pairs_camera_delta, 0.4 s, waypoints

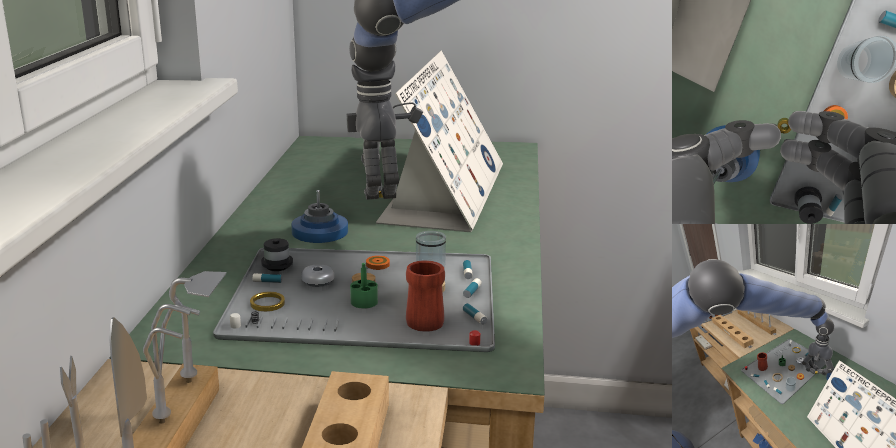R 75 -54 1584, 5 93 37, 13 36 -93, 3, tips 0 -15 159, 15 14 160, -15 8 159. Base. Camera 647, -3 -93 -37

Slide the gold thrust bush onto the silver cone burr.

position x=-76 y=-21 z=+47 rotation rx=+0.7 ry=-4.9 rz=-1.5 grip=-3 thumb thumb_x=+0 thumb_y=+3 thumb_z=-1 index index_x=+0 index_y=-5 index_z=-2 middle middle_x=+0 middle_y=-2 middle_z=-1 | base forward=+0 left=+0 turn_left=+0.0
